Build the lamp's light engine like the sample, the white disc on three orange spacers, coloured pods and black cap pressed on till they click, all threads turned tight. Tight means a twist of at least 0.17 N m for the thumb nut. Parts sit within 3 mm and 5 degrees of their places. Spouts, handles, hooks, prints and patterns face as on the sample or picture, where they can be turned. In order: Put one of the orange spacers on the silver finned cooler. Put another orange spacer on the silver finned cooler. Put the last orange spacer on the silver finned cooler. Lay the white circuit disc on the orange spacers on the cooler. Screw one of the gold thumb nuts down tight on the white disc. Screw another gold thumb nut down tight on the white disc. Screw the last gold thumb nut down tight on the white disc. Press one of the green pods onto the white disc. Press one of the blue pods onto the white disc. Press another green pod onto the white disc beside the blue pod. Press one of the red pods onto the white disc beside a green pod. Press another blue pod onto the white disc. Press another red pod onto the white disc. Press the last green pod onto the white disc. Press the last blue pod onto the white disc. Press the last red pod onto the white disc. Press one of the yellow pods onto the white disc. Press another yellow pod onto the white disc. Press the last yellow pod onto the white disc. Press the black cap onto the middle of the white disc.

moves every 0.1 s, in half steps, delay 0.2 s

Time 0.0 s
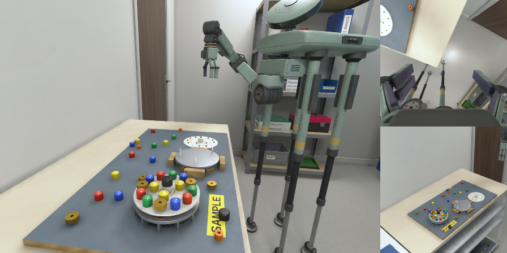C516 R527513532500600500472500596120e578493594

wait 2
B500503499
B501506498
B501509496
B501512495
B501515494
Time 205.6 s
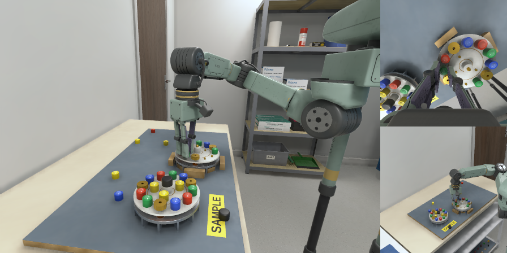C516 R500558387500600500571500570017e552506460

R500526500
R500528500
hold
hold
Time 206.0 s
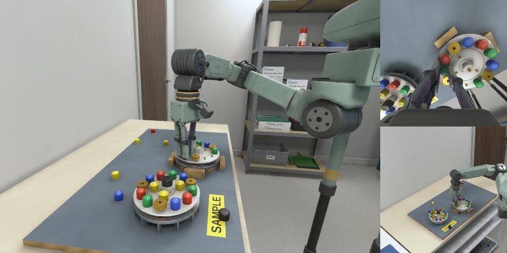C516 R500558387499600500571500570017e552507460

R498520501
R498512501
R498504501
R498498501
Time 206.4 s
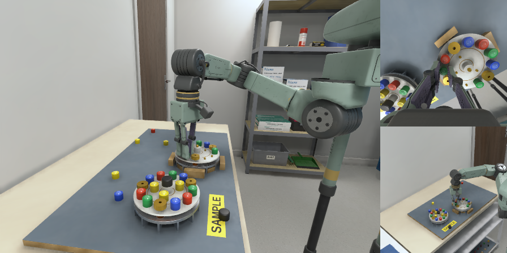C516 R500558387500600500571500570017e552507460

hold
hold
R498498501500500500511
hold
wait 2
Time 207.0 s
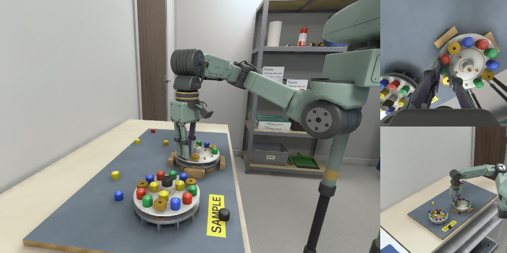C516 R500558387500600500571500570017e552507460

hold
hold
hold
hold
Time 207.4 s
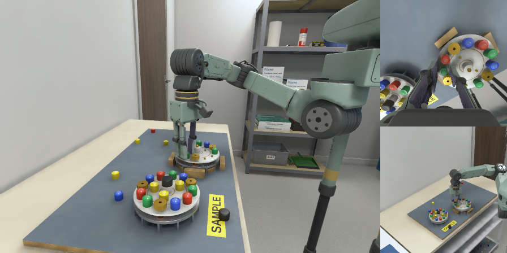C516 R500558387500600500571500570028e552507460

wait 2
R499484498
R498468496500498500500
R485456487501492502500
R470452472500488500500
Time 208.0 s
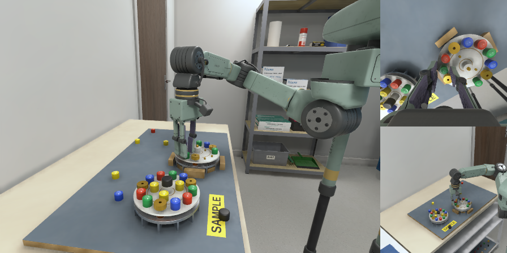C516 R499555386500600500571500571028e552505459

R450464452500480500500
R433482438500472500500
R426502432500470500500
R426512432500470500500
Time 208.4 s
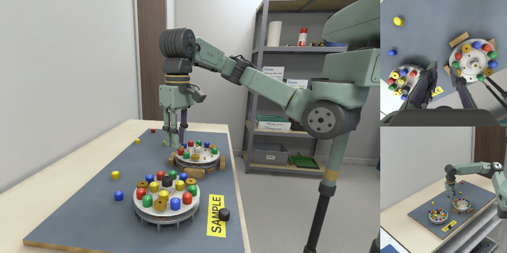C516 R490547377500600500560500580028e542502450

R430522435501470502500
R430528435499470503500
R430536435499472503500
R433542438501474502500
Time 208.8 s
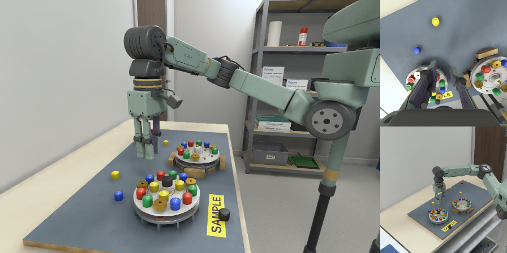C516 R474551363501600500540500591028e527506434

R448542451501478502500
R462540464499484503500
R479534481499490503500
R490526493
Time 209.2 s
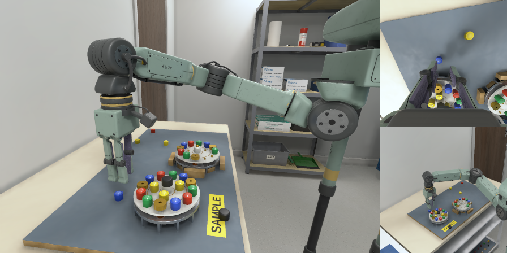C516 R463559352501600500525500597028e519511421

R497518499
R500512500
hold
hold
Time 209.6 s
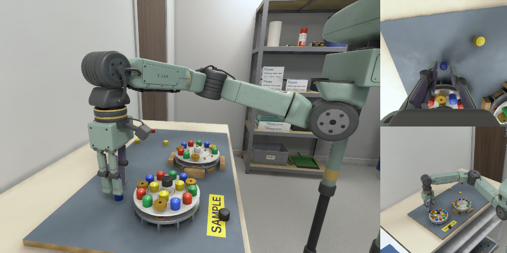C516 R462564351500600500523500597028e518513420

hold
R500512500
R500522500
R500524500
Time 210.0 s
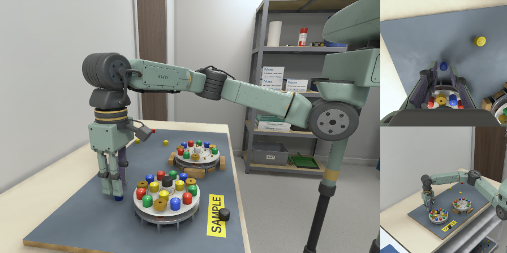C516 R462565351500600500523500597028e518513421

R500516500
R498508501
R498504501
hold
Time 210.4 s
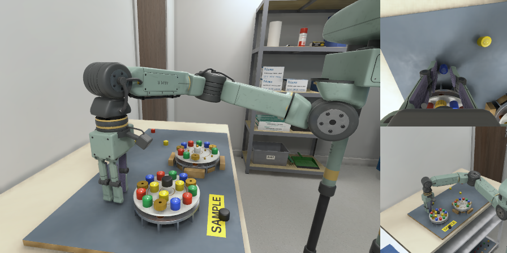C516 R462568351500600500523500597028e518515421

hold
R500500500500500500472
hold
hold
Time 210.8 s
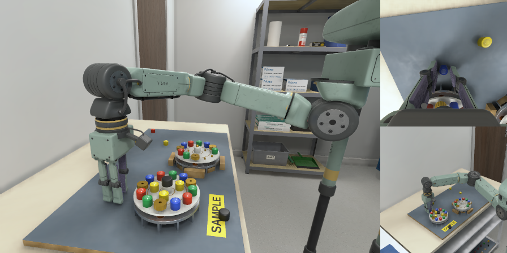C516 R461569351500600500523500597027e518515421

hold
hold
hold
hold
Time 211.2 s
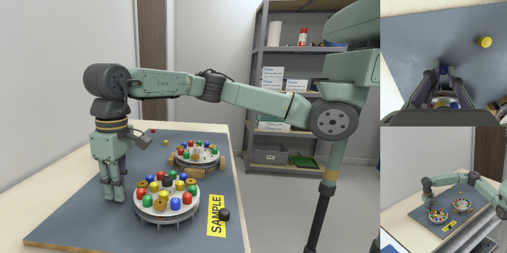C516 R461569351500600500523500597017e518515421

hold
R500480500
R503458501
R514438507500496500500
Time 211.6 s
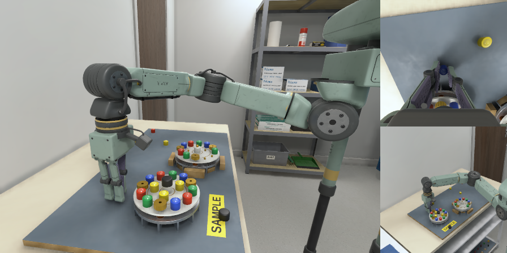C516 R461567351500600500523500597017e518515421

R530430518500490500500
R553434536500482500500
R575450550499476498500
R589468559499472498500
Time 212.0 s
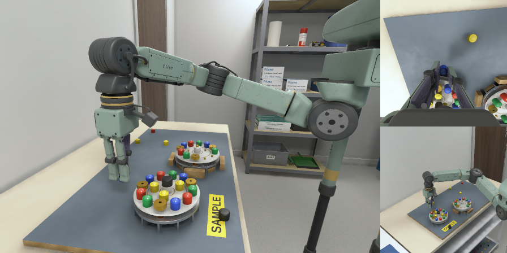C516 R468554355499600500516500599017e522508426

R593482562501470497500
R596492563501470497500
R595498561501470497500
R595504561501468497500e574492572
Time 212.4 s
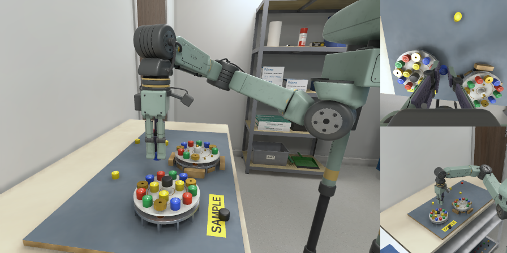C516 R487549368499600500495500600017e534507443

R593510562501470497500e583484568
R586514556501474497500e575500561
R573516546499476498500e561520549
R549520531499484498500
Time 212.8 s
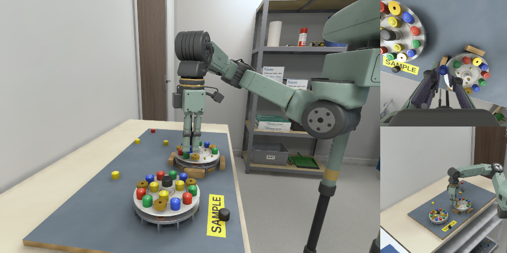C516 R507550380499600500473500596017e550506458

R524522515501492497500
R509518505
R501512502
hold
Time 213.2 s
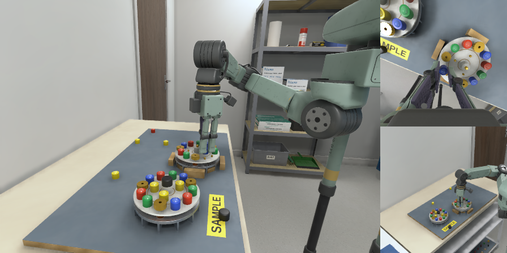C516 R514554385500600500466500594017e556510463

R500502500
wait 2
R500508500
R500514500
R498514501
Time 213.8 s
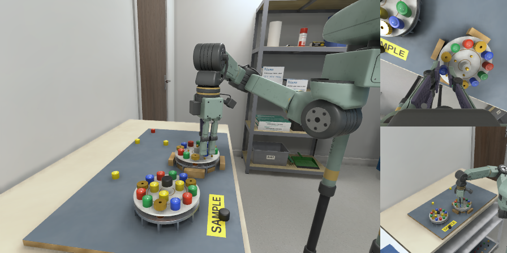C516 R514555385500600500466500594017e556511463

R500512500
R500516500
R500518500
R500522500
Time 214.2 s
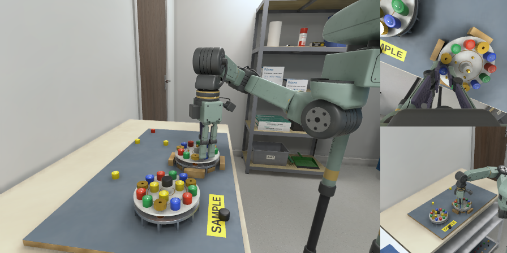C516 R514558385500600500466500594017e555512464

R500528500
R500528500
hold
hold
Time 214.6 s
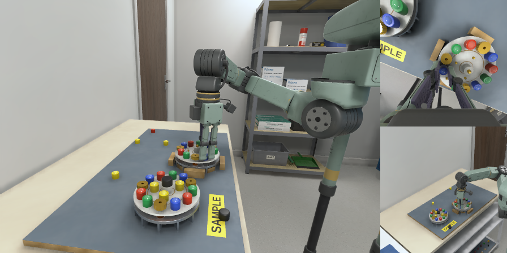C516 R513558385499600500466500594017e555512464

R500520500
R500512500
R500506500
R500500500
R500498500
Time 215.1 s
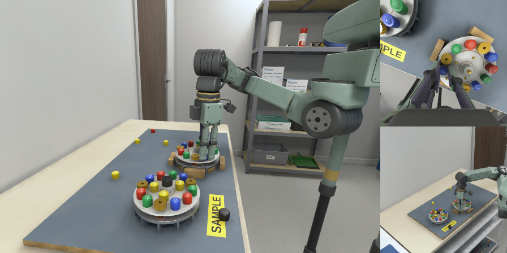C516 R513558385499600500466500594017e555512464

hold
hold
R500498500499500498511
hold
hold
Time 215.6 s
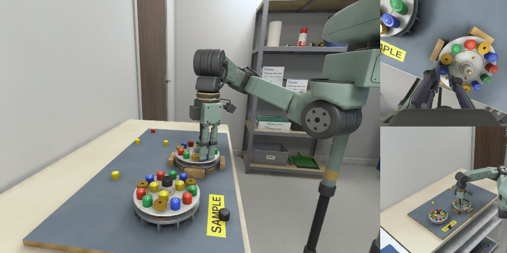C516 R513558385499600500466500594017e555512464

hold
hold
hold
R500484500
R497468503
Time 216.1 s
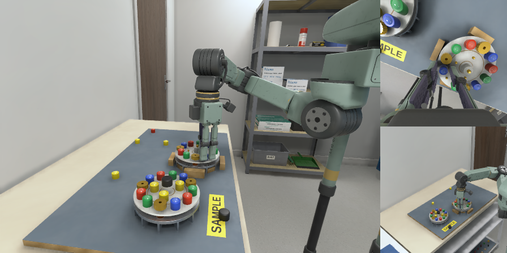C516 R513558385500600500466500594028e555512464

R488464518500504500500
R476470539500510500500
R462478563500516500500e540476515
R452488580500520500500e548464514
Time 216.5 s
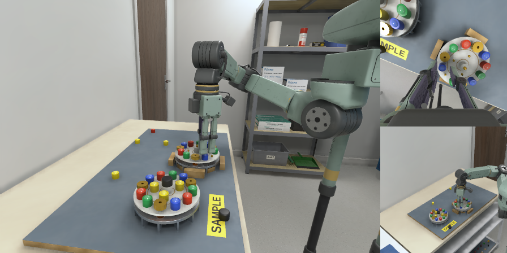C516 R512552388500600500468500595028e557510464

R447496589501522502500e541480513
R445502592501522502500
R443504593500524500500
R444506590500524500500
